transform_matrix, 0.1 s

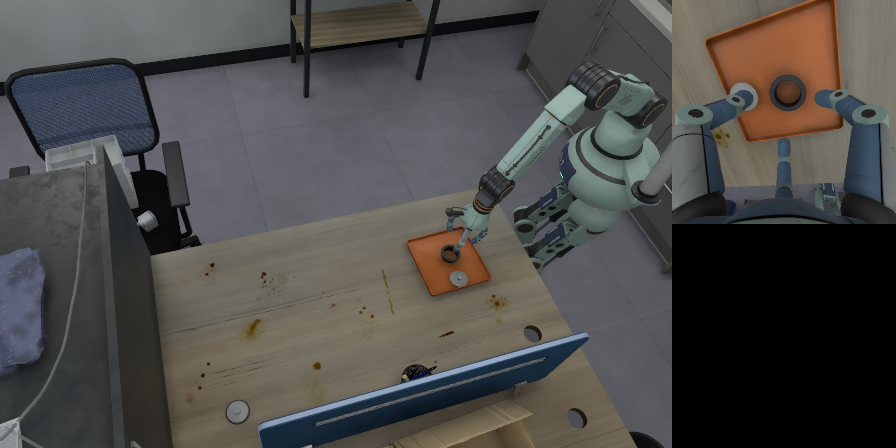R 485 364 858, 18 14 -97, -34 -92 -19, 78, tips 0 -47 146, 41 23 146, -41 24 147. Base. Camera 888 1329 2262, 0 -57 -82, -99 -8 6
matrix: 0.921 -0.344 0.182 0.485 -0.370 -0.919 0.136 0.364 0.121 -0.193 -0.974 0.858; gripper: 0.078; thumb: 0.000 -0.047 0.146; index: 0.041 0.023 0.146; middle: -0.041 0.024 0.147
base: 0.000 0.000 0.000

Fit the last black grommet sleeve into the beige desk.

matrix: 0.932 -0.355 0.081 0.493 -0.360 -0.931 0.064 0.367 0.052 -0.089 -0.995 0.832; thumb: 0.000 -0.047 0.147; middle: -0.041 0.023 0.146
